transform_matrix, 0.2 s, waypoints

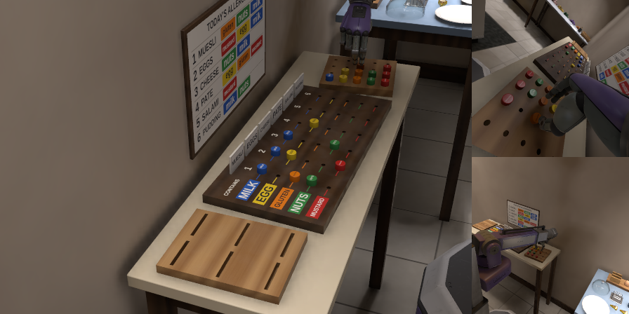R 563 -37 64, 0 1 -100, -11 99 1, 39, tips 15 20 122, 23 74 123, 6 74 123, -9 31 78, -18 32 70. Base. Camera 278 1533 742, 32 -78 -54, -93 -37 -2
matrix: -0.994 -0.109 0.001 0.563 -0.109 0.994 0.008 -0.037 -0.002 0.007 -1.000 0.064; gripper: 0.039; thumb: 0.015 0.020 0.122; index: 0.023 0.074 0.123; middle: 0.006 0.074 0.123; ring: -0.009 0.031 0.078; little: -0.018 0.032 0.070
base: 0.000 0.000 0.000

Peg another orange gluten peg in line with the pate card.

matrix: -0.993 -0.118 -0.003 0.563 -0.118 0.993 -0.001 -0.054 0.003 -0.001 -1.000 0.056; gripper: 0.038; ring: -0.009 0.030 0.077; little: -0.018 0.033 0.070
